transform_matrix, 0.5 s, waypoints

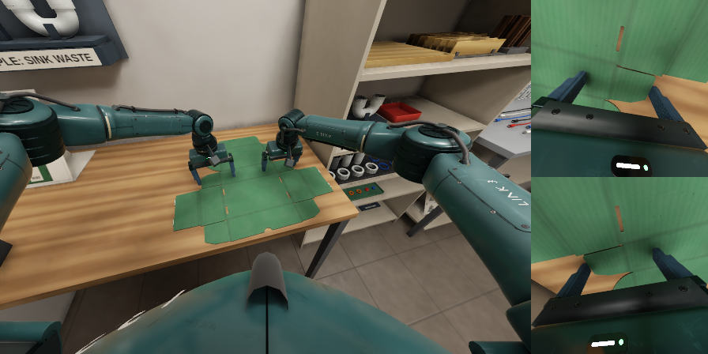R 618 -48 16, 24 11 -96, -29 96 4, 110. L 554 177 15, 0 -4 -100, -30 95 -4, 110. Base. Head 0 45. Camera 109 0 460, 71 0 -71, 1 -100 0
right matrix: -0.926 -0.290 0.243 0.618 -0.270 0.956 0.111 -0.048 -0.265 0.037 -0.964 0.016; gripper: 0.110
left matrix: -0.954 -0.301 -0.004 0.554 -0.300 0.953 -0.040 0.177 0.016 -0.037 -0.999 0.015; gripper: 0.110
base: 0.000 0.000 0.000
head: 0.006 0.785

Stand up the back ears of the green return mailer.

right matrix: -0.915 -0.299 0.270 0.615 -0.302 0.953 0.032 -0.035 -0.266 -0.052 -0.962 0.023
left matrix: -0.958 -0.287 -0.026 0.558 -0.288 0.956 0.057 0.171 0.009 0.062 -0.998 0.021
base: 0.001 0.000 0.000
head: -0.006 0.784
